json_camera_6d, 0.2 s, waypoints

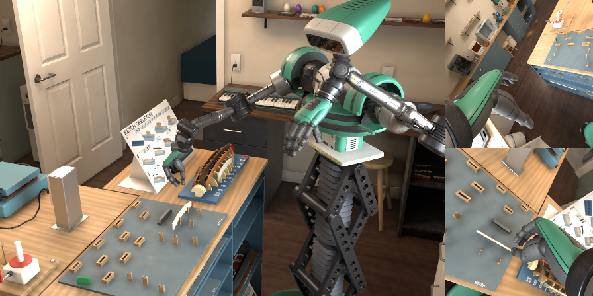R -163 128 1927, 30 90 30, -89 16 42, 10, tips 16 31 125, 21 57 125, 3 57 126, -10 40 66, -22 39 59. L 225 -10 1432, 1 91 42, 82 -25 51, 96, tips 15 12 123, 21 -106 124, 4 -106 125, -12 -107 122, -28 -104 102. Base. Camera 1074, -1 -91 -42
{"right": {"position": [-0.163, 0.128, 1.927], "rotation": [-0.332, 0.396, -0.856, -0.894, 0.156, 0.419], "gripper": 0.010, "thumb": [0.016, 0.031, 0.125], "index": [0.021, 0.057, 0.125], "middle": [0.003, 0.057, 0.126], "ring": [-0.010, 0.040, 0.066], "little": [-0.022, 0.039, 0.059]}, "left": {"position": [0.225, -0.010, 1.432], "rotation": [-0.566, -0.337, 0.752, 0.824, -0.245, 0.510], "gripper": 0.096, "thumb": [0.015, 0.012, 0.123], "index": [0.021, -0.106, 0.124], "middle": [0.004, -0.106, 0.125], "ring": [-0.012, -0.107, 0.122], "little": [-0.028, -0.104, 0.102]}, "base": [0.000, 0.000, 0.000]}

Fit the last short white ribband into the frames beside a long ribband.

{"right": {"position": [-0.163, 0.170, 1.946], "rotation": [-0.333, 0.394, -0.856, -0.894, 0.156, 0.419], "gripper": 0.010, "thumb": [0.016, 0.031, 0.125], "index": [0.021, 0.057, 0.126], "middle": [0.003, 0.057, 0.126], "ring": [-0.010, 0.040, 0.066], "little": [-0.021, 0.039, 0.059]}, "left": {"position": [0.225, -0.010, 1.432], "rotation": [-0.566, -0.337, 0.752, 0.824, -0.246, 0.510], "gripper": 0.096, "thumb": [0.015, 0.012, 0.123], "index": [0.021, -0.106, 0.124], "middle": [0.004, -0.106, 0.125], "ring": [-0.012, -0.107, 0.122], "little": [-0.028, -0.104, 0.102]}, "base": [0.000, 0.000, 0.000]}
